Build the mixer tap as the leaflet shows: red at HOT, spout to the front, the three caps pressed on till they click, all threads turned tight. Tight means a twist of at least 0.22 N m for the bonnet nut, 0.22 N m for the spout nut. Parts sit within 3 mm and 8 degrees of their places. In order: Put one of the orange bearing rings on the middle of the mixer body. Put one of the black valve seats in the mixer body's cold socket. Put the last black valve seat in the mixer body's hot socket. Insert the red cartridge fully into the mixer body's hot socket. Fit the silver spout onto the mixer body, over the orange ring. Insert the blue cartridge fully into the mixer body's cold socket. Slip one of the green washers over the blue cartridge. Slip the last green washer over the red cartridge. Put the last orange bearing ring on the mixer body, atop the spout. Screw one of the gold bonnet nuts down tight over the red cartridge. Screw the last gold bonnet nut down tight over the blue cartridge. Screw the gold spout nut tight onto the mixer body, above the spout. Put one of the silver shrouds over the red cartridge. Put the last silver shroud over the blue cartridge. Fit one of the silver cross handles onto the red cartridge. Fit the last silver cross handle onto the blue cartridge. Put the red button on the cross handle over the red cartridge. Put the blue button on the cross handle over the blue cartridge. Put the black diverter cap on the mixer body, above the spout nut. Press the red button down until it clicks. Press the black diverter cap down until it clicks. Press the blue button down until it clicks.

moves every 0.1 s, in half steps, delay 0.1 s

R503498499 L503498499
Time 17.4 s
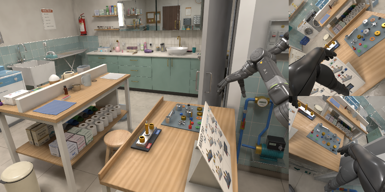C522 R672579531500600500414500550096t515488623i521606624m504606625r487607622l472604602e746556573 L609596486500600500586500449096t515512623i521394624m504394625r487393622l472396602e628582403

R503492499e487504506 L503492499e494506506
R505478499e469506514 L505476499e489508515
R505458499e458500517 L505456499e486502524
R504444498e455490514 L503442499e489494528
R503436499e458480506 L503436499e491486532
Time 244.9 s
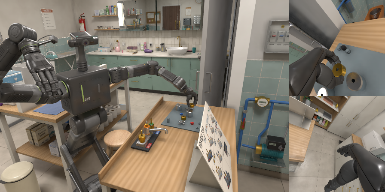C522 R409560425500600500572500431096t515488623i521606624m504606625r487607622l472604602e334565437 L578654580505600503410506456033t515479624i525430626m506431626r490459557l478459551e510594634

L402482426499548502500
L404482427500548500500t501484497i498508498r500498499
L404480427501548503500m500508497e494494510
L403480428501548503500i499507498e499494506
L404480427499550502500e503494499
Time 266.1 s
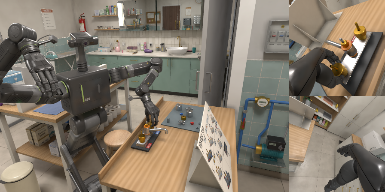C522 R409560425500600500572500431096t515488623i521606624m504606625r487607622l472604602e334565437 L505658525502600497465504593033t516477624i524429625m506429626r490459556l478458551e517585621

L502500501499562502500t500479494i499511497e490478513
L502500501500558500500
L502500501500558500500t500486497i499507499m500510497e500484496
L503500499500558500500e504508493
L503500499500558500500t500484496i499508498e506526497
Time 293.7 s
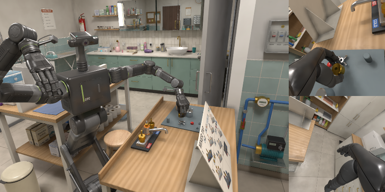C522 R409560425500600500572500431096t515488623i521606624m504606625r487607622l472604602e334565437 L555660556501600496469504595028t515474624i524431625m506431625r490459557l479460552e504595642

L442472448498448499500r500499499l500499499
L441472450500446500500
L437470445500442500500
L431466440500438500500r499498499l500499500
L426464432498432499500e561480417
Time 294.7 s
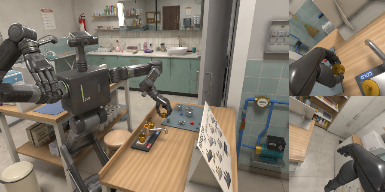C522 R409560425500600500572500431096t515488623i521606624m504606625r487607622l472604602e334565437 L519644525506600498402506517028t515474624i524431625m506431625r490457556l478458551e523587603

L414462428501424503500e492424293
L414460428502424501500e466412306
L421470437503428499500e448418332
L433490448502438501500e443438366
L454514467501454503500e451458408
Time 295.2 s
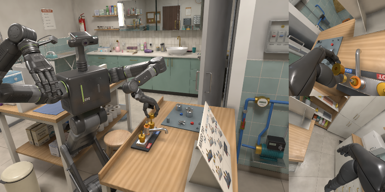C522 R409560424500600500572500431096t515488623i521606624m504606625r487607622l472604602e334565437 L502637510506600502407506465028t515474624i524431625m506431625r490457556l478458551e516570561

L478532485e468476447
L497530498499492502500e482484476
L502520504t500481494
hold
L499498502
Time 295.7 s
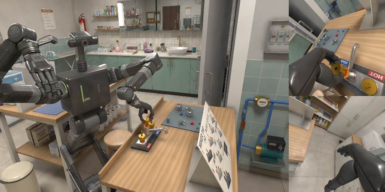C522 R409560424500600500572500431096t515488623i521606624m504606625r487607622l472604602e334565437 L498643507505600503413505451028t515474624i524431625m506431625r490457556l478458551e512566554

hold
hold
hold
L501498505
hold
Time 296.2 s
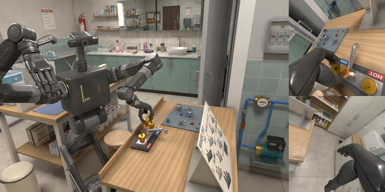C522 R409560424500600500572500431096t515488623i521606624m504606625r487607622l472604602e334565437 L498643507505600503413505451028t515474624i524431625m506431625r490457556l478458551e512566554

L501498505
hold
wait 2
L500500500e494492494
L499502497e488486489
L498506496e487486486
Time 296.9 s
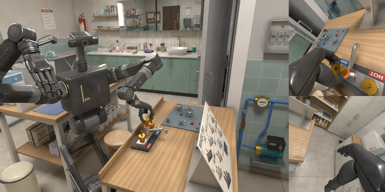C522 R409560424500600500572500431096t515488623i521606624m504606625r487607622l472604602e334565437 L498643507504600503413505451028t515474624i524431625m506431625r490457556l478458551e511565553

L498508499e490490490
L500512500499500497500e493496489
L502514501
L499514502500500500500
L501514503
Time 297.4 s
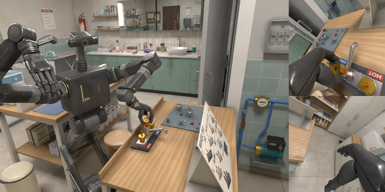C522 R409560424500600500572500431096t515488623i521606624m504606625r487607622l472604602e334565437 L498646506505600503413506451028t514474624i524431625m506431625r490457556l478458551e510565551

Li498510498m501510497
hold
hold
L499498502500526500500t502477493i498512496m500512496
L499498502500556500500t504467487i498518494m499517493
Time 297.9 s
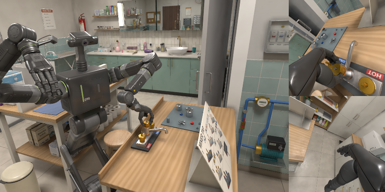C522 R409560424500600500572500431096t515488623i521606624m504606625r487607622l472604602e334565437 L498647507505600503413506451028t514474624i524431625m507430625r490457556l478458551e510565551

L500498504500588500500t504465486e515480550
L500498504498606499500t505463484i497520493m499520492
L500498504498618499500e528482596
L500498504499622502500t504464485i497519494m500519493
L500498504499622502500t503466486m500517493e541530646
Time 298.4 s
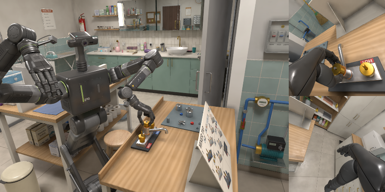C522 R408560424500600500572500431096t515488623i521606624m504606625r487607622l472604602e334565437 L497648507505600498403506525027t515473624i523432625m505431625r490457556l478458551e516562569

L500500504500622500500t503468488i498517495m500516494e543562663
L501500505498618499500t502471490i498516496m500515495
L501500505500610500500t502475491i499514496m501513495
L501500503500594500500t501477492i499513496e492500578
L502500501500572500500t501479494m501512496
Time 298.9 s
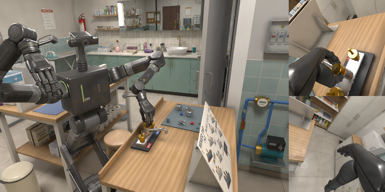C522 R409560425500600500572500431096t515488623i521606624m504606625r487607622l472604602e334565437 L497648507502600496464505593027t515473624i524431625m506431625r490457556l478458551e520571600

L499500502500556500500t501478494m500512496
L501500503500552500500t502475492i498513496m500513495e487464499
L501500503500550500500t502474491e488466493
L502500501500548500500t503473491i497514496m499514495e498492496
L502500501500548500500t503471490i497515496m499515495e511536509
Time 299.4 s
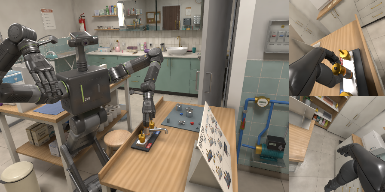C522 R409560424500600500572500431096t515488623i521606624m504606625r487607622l472604602e334565437 L498648507500600495509505599028t514474624i524432625m507431625r490457556l478458551e518565601

L502498501500548500500t503470489m499515494
L502500501499550502500e519574511
L502500501499550502500t502471490e518576505
L502500501500564500500e519586495
L502500501500586500500t502472490m500513495
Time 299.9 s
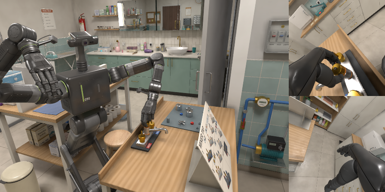C522 R409560425500600500572500431096t515488623i521606624m504606625r487607622l472604602e334565437 L498648508497600496546505588027t515474624i523432625m506432625r490457556l478458551e522581603

L503500502500606500500
L503500499499618502500t502474491i498514496
L503500499499622502500
L501500498500622500500e497512381
L501500498498622499500
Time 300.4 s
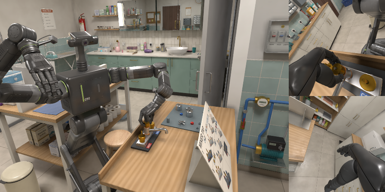C522 R409560424500600500572500431096t515488623i521606624m504606625r487607622l472604602e334565437 L498648507494600500599506512027t516474624i523432625m506431625r490457556l478458551e524590582

L501500498498624499500e480490382
L501500498501622498500e472484387
L500500500501624498500
L498500499501622498500e465472408
L498500499499624497500t500474491e461448420
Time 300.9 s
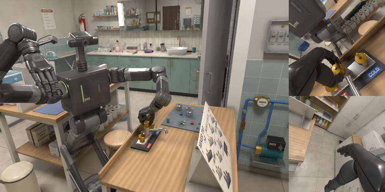C522 R409560424500600500572500431096t515488623i521606624m504606625r487607622l472604602e334565437 L498648507495600504564506423027t516474624i523432625m506432625r490457556l478458551e518588557

L498498499499614497500e462440434
L499498502499598497500
L499500502501568498500
L500498500499536497500t498474491i498515495
hold
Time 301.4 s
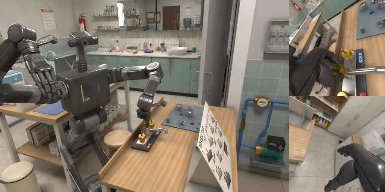C522 R409560424500600500572500431096t515488623i521606624m504606625r487607622l472604602e334565437 L498648507499600506502506400027t516474624i523431625m506431625r490457556l478458551e513580549

hold
Lt499473491m500514495
L499500502t499479494i499512497m500511497
L499498502t500493498i500504499m500504499
Lt500501500i500499500m500499500
Lt500501500i499499500
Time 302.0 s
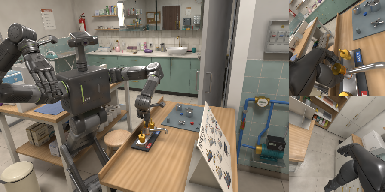C522 R409560424500600500572500431096t515488623i521606624m504606625r487607622l472604602e334565437 L498648507500600506501506400030t516475624i524430625m506430625r490457556l478458551e513580548

L501498503t499502500i499499500m500499500
Lt500502500i499498500m500498500
L502498504498496499500t500507500i500495500m500495500r500501501l500501501
L502498504500474500500t500508500i500492499m500493499r500501502l500500503e501496503
L502498504500446500500t499506500i500495500m500495500r500502506l500501504
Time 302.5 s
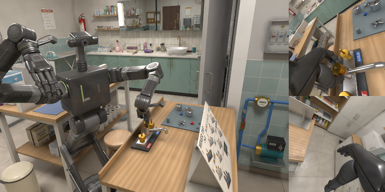C522 R408560424500600500572500431096t515488623i521606624m504606625r487607622l472604602e334565437 L498648507499600506510506401045t516482624i523422625m506423625r490458557l478458553e513580549

L502498504501414498500i500499500m500498500r500501504l501502506
L504498505498394499500r500501507e525516542
L503500506500382500500r500501505l501500502
Re497500501 L503498506500378500500l501500502e532504578
L500500507500378500500
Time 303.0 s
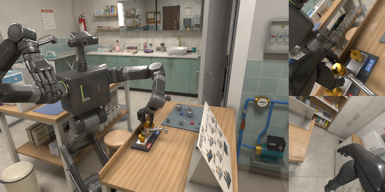C522 R409560424500600500572500431096t515488623i521606624m504606625r487607622l472604602e334565437 L498648507496600504583506445046t515484624i523423625m506422625r490460565l479460558e519583559

L500496504498378499500r500500501e528494604
L499496506498378499500
L499496506498378499500e516488622
L499500506497378501500e507484621
L497498505497380501500
